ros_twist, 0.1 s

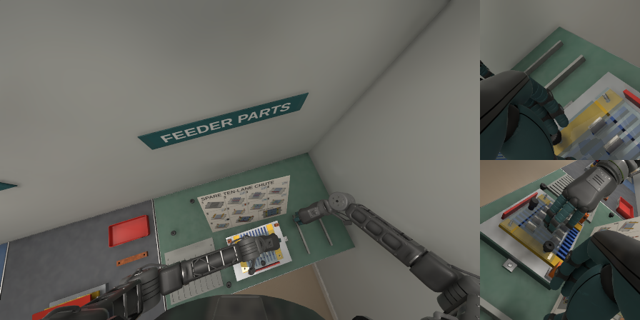R 247 -301 139, 0 0 -100, -38 93 0, 28, tips 15 25 124, 24 68 125, 7 69 125, -10 40 66. L 134 -136 91, 1 0 -100, -14 99 0, 36, tips 15 -21 124, 23 -72 125, 6 -72 125, -10 -40 66. Base. Head 0 69. Camera 216 0 992, 36 0 -93, 0 -100 0

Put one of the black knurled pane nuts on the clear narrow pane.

right_twist: {linear: {x: 0.000, y: 0.000, z: 0.000}, angular: {x: 0.00, y: 0.00, z: 0.00}}
right_gripper: {position: 0.028}
right_thumb: {thumb_x: 0.000, thumb_y: 0.000, thumb_z: 0.000}
right_index: {index_x: 0.000, index_y: 0.000, index_z: 0.000}
right_middle: {middle_x: 0.000, middle_y: 0.000, middle_z: 0.000}
right_ring: {ring_x: 0.000, ring_y: 0.000, ring_z: 0.000}
left_twist: {linear: {x: -0.128, y: 0.132, z: -0.002}, angular: {x: 0.00, y: 0.00, z: -0.58}}
left_gripper: {position: 0.036}
left_thumb: {thumb_x: 0.000, thumb_y: 0.000, thumb_z: 0.000}
left_index: {index_x: 0.000, index_y: 0.000, index_z: 0.000}
left_middle: {middle_x: 0.000, middle_y: 0.000, middle_z: 0.000}
left_ring: {ring_x: 0.000, ring_y: 0.000, ring_z: 0.000}
cmd_vel: {linear: {x: 0.000, y: 0.000}, angular: {z: 0.00}}
head: {pan: 0.00, tilt: 0.00}
